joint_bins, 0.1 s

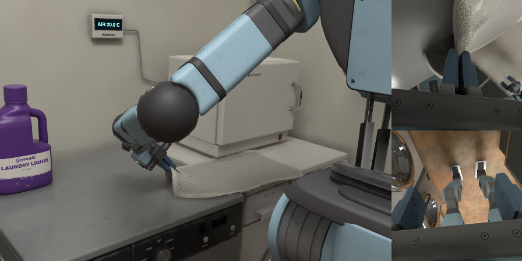R joints 34 -8 -38 78 16 -110 41, 589 33 1030, 0 0 -100, 0 -100 0, 94. L joints -57 1 62 99 98 -71 5, -36 634 926, 68 -16 -72, 72 -1 69, 3. Torso joints 501. Camera -694 -201 1328, 65 72 -27, 75 -66 5

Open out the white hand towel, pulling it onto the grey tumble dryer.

128 128 128 128 128 128 128 255 131 125 138 120 129 118 118 0 128
